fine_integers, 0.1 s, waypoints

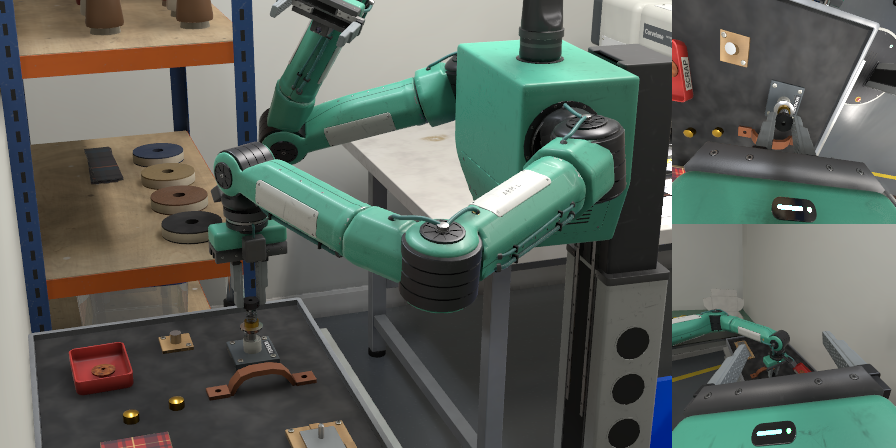R 448 -32 476, 53 84 -11, 81 -46 36, 110. L 593 185 103, 0 -1 -100, -99 -13 0, 24. Camera 792 1690 817, -20 -91 -37, -98 22 -1
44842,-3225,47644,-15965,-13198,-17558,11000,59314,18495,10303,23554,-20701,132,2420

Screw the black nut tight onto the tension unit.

44854,-3150,47647,-15960,-13209,-17564,11000,59213,18675,10132,17723,-25837,96,1347
